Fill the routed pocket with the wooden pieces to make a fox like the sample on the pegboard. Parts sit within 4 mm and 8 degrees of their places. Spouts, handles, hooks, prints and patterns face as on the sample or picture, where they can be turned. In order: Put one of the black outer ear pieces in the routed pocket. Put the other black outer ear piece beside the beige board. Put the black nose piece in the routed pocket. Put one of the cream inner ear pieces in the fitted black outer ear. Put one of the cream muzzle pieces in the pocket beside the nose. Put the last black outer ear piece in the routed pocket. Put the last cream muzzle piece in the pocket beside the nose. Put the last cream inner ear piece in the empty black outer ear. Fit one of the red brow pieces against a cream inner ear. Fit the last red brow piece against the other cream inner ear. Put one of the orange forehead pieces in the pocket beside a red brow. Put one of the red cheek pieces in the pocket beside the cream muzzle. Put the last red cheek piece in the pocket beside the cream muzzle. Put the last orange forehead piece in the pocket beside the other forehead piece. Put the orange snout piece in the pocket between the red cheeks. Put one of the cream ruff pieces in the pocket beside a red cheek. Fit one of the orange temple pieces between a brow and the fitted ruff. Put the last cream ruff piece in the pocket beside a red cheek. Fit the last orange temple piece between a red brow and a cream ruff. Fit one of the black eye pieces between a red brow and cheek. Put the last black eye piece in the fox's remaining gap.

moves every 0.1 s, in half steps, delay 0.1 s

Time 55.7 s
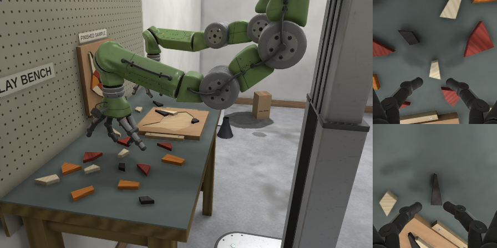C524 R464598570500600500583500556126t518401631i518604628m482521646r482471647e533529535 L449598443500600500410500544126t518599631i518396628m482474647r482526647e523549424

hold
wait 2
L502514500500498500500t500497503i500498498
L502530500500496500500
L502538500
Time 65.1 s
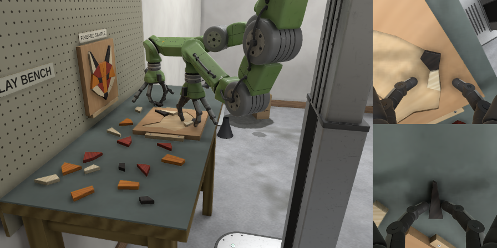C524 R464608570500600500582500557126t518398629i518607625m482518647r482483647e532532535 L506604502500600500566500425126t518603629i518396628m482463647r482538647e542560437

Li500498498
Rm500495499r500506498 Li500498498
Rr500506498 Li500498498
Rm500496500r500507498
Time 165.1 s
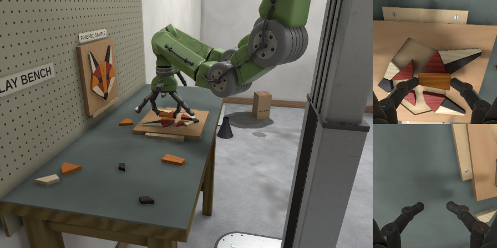C524 R483596565500600499448499415126t518396628i518604628m482526647r482474647e549552528 L481597501500600499402500519126t518598632i518395627m482467647r482533647e531548442

R496498519502540502500 L511500547504502499500
R499498506500520502500 L505500521
L503500505
hold
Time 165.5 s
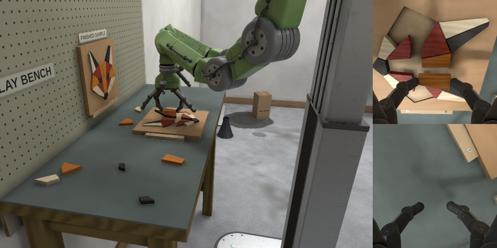C524 R482596569500600500428500431126t518396628i518604628m482526647r482474647e547552530 L483597510500600500402500521126t518598632i518395627m482467647r482533647e529546449

R502498498 L502498498
hold
hold
L499498496
R501498496 L499498494
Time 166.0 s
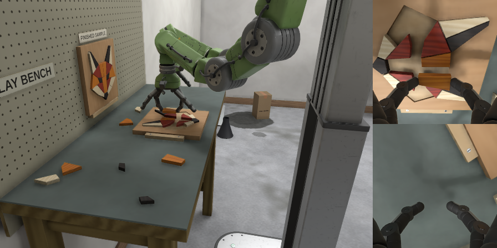C524 R482596569500600500428500431126t518396628i518604628m482526647r482474647e546552530 L483597510500600500402500521126t518598632i518395627m482467647r482533647e529546449

hold
hold
hold
L502506500
L502514500498498500500
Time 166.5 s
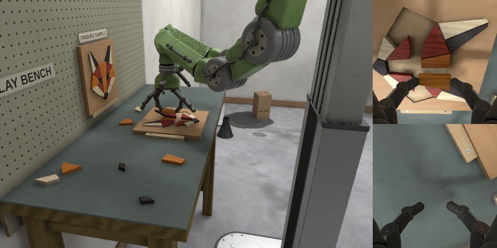C524 R482596569500600500428500430126t518396628i518604628m482526647r482474647e547552530 L483597510500600500402500521126t518598632i518395627m482467647r482533647e529546449

L502518498
L502516498
L502512498
L502510498
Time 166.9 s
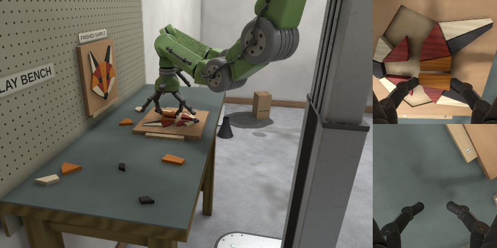C524 R482596569500600500428500430126t518396628i518604628m482526647r482474647e547552530 L483601510500600499402500520126t518598632i518395627m482467647r482533647e529547449

L502510498
L502510498
L502506500
L502502500
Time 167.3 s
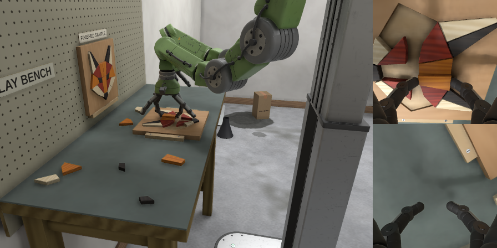C524 R482596569500600500428500430126t518396628i518604628m482526647r482474647e547552530 L483603510500600499402500520126t518598632i518395627m482467647r482533647e529547449

L502500498
L500500498
hold
hold
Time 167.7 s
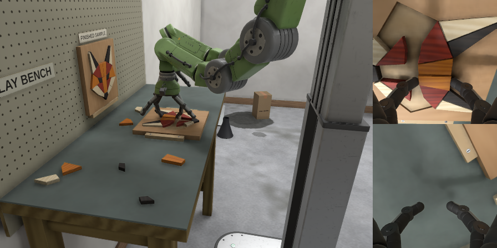C524 R482596569500600500428500430126t518396628i518604628m482526647r482474647e547552530 L483604510500600499402500520126t518598632i518395627m482467647r482533647e529548449

hold
Lm500494500r500506500
hold
Lm500494500r500506500
Lm500497500r500503500
Lm500500499r500500499
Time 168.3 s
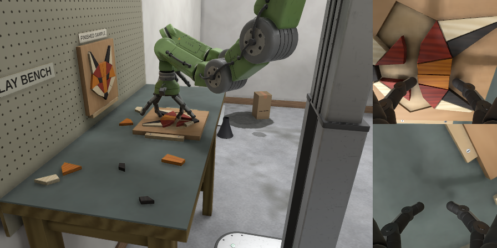C524 R482596569500600500428500430126t518396628i518604628m482526647r482474647e547552530 L482604510500600499402500520126t518598632i518395627m482462647r482538647e529547449

Lm500501500r500499500
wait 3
L502492498t500501499i500501501
L501484496500502500500
L502474489500506500500
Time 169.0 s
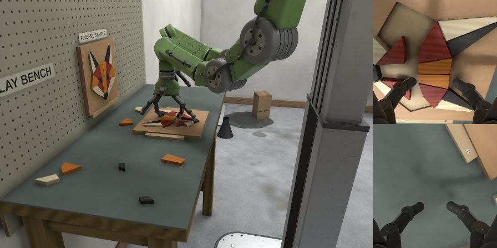C524 R482596569500600500428500430126t518396628i518604628m482526647r482474647e547552530 L483603510500600499402500520126t518599631i518396628m482462647r482538647e529547449

L501470477502516500500
L499470441502544500500
L501476403500572500500
R503496495 L501482375500592500500
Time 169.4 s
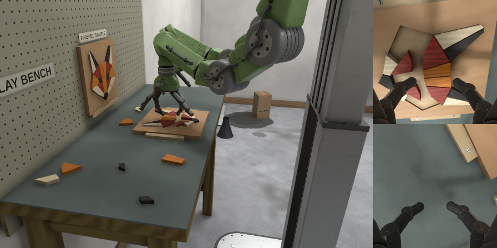C524 R482596569500600500428499430126t518396628i518604628m482526647r482474647e547552530 L482597502500600500408500540126t518600631i518396628m482462647r482538647e530547445

L500490363498602500500
L499496361498604500500
L499502367498602500500
L499506369498600500500
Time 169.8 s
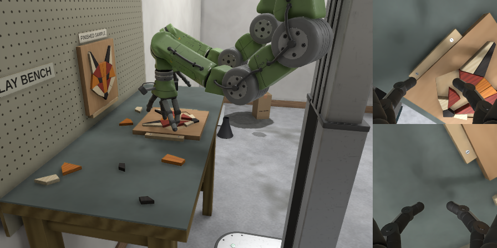C524 R482596568500600500428500430126t518396628i518604628m482526647r482474647e547552530 L482595475500600501456499590126t518600631i518396628m482462647r482538647e539548429

L498508373498598500500
L500510383498590500500
L500510398498578500500
L501508422498558500500
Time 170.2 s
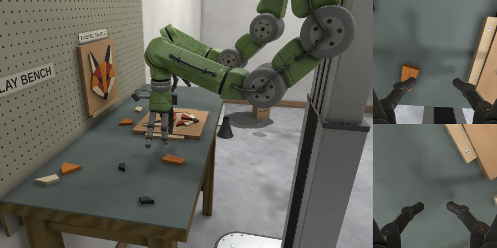C524 R482596568500600500428500430126t518396628i518604628m482526647r482474647e547552530 L482597451500600501521499598126t518600631i518396628m482462647r482538647e550546418

L501506449498538500500
L501504475498520500500
hold
hold
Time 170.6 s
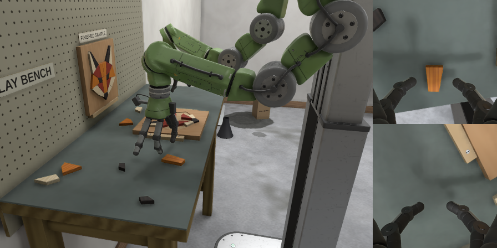C524 R482596568500600500428500430126t518396628i518604628m482526647r482474647e547552530 L482598442500600501544499590126t518600631i518396628m482462647r482538647e554545416

hold
L502498498
L502508498i500499499
L502524498
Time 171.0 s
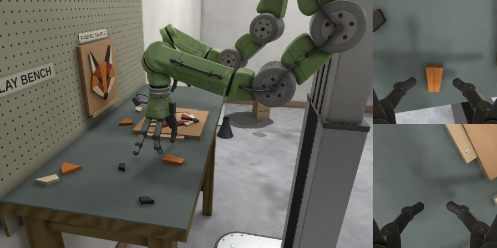C524 R482596568500600500428500430126t518396628i518604628m482526647r482474647e547552530 L481598442500600500544500590126t518600631i518396628m482462647r482538647e554545416

L502536500
L502540500
L502534500
L502524500
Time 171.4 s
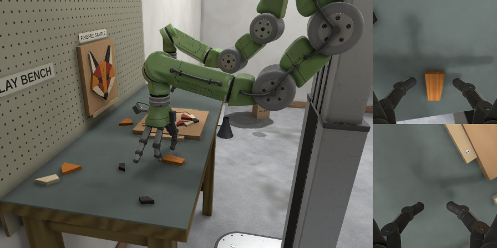C524 R482596568500600500428500430126t518396628i518604628m482526647r482474647e547552530 L481606442500600500543500590126t518600631i518396627m482462647r482538647e554547416

L502512500
hold
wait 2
L502500498m500507500r500493500
hold
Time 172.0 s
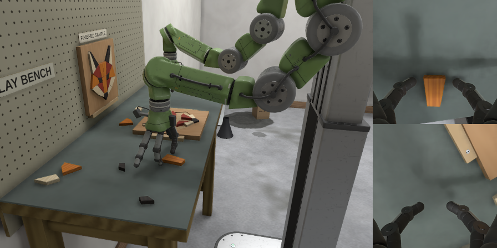C524 R482596568500600500428500430126t518396628i518604628m482526647r482474647e547552530 L481608442500600500544500590126t518600631i518395627m482462647r482538647e554548416

Lm500507500r500493500
Lm500507500r500493500
Lm500507500r500493500
Lm500507500r500493500
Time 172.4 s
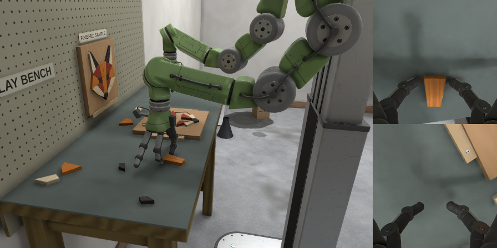C524 R482596568500600500428500430126t518396628i518604628m482526647r482474647e547552530 L481608442500600500544500590126t518599631i518395627m482470647r482530647e554548416

Lm500507499r500493499
Lt500499501
Lm500506499r500494499
Lm500507499r500493499
hold
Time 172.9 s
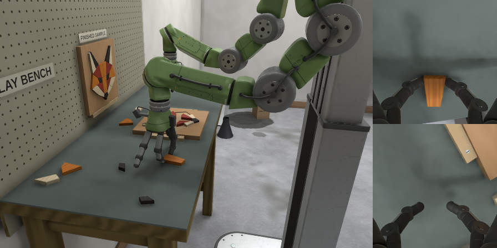C524 R482596568500600500428500430126t518396628i518604628m482526647r482474647e547552530 L481608442500600500544500590126t518599632i518395627m482476647r482524647e554548416

Lm500508498r500492498
L502496500m500507498r500493498
L502488500
L500476500
L501462506
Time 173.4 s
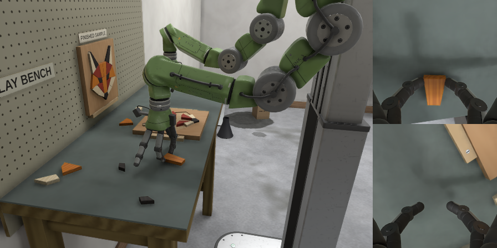C524 R482596568500600500428500430126t518396628i518604628m482526647r482474647e547552530 L481607442500600500544500590126t518599632i518395627m482476647r482524647e554548416

L504454520500498500500
L506454556500494500500
L509462594500490500500
L511476623500488498500
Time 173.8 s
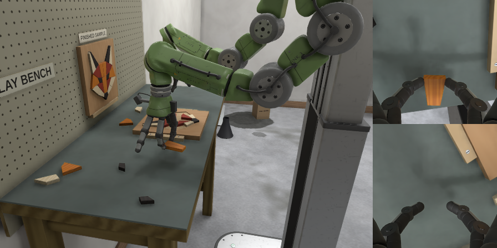C524 R482596568500600500428500430126t518396628i518604628m482526647r482474647e547552530 L482598450499600500541500591126t518599632i518395627m482476647r482524647e552546417

L514486634500486498500
L514494634500486500500
L513498630502486500500
L512502628502486500500
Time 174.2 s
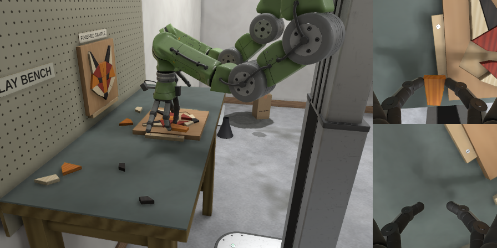C524 R482596569500600500428500430126t518396628i518604628m482526647r482474647e547552530 L484596477500600499532501595126t518599632i518395627m482476647r482524647e543545425

L514502626504488501500
L514504616504488501500
L510506600502490500500
L506506572502492500500
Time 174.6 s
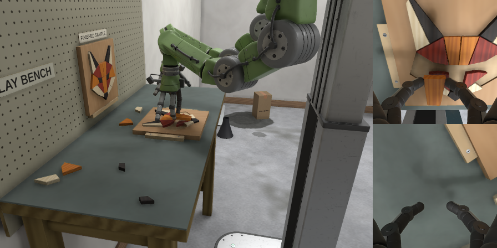C524 R482596569500600500428500430126t518396628i518604628m482526647r482474647e547552530 L487596502500600499524501597126t518599632i518395627m482476647r482524647e535544440

L504504546
L502502520
L501498504502498502500
L502498498
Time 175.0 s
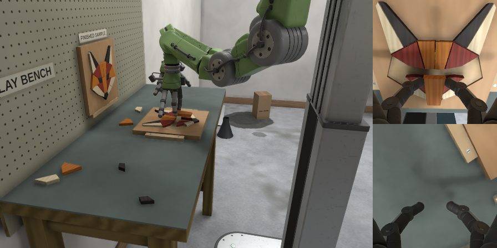C524 R482596569500600500428500430126t518396628i518604628m482526647r482474647e547552530 L487597511500600499521501598126t518599632i518395627m482476647r482524647e531542448

hold
L502500498
L502506498501500496500
L502514498500500492500
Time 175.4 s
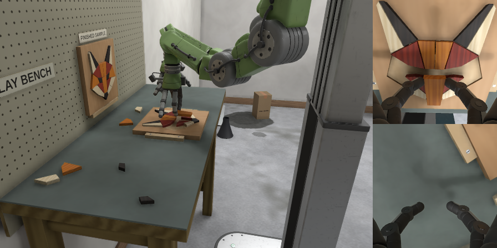C524 R482596569500600500428500430126t518396628i518604628m482526647r482474647e547552530 L487597511500600500520500598126t518599632i518395627m482476647r482524647e532543448

L500516498
L499512496500500498500
L501510496
L502508498
